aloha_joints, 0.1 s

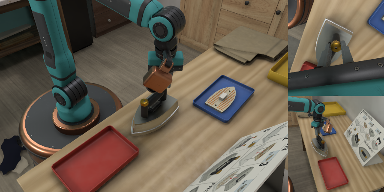R joints -13 -5 110 0 76 58, 579 122 118, -1 0 -100, 71 71 0, 24. Camera 1006 -390 668, -53 51 -68, 70 71 -1
[-0.230, -0.095, 1.918, 0.004, 1.321, 1.012, 0.22]

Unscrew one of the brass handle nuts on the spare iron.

[-0.233, -0.096, 1.918, -0.004, 1.316, 0.328, 0.11]
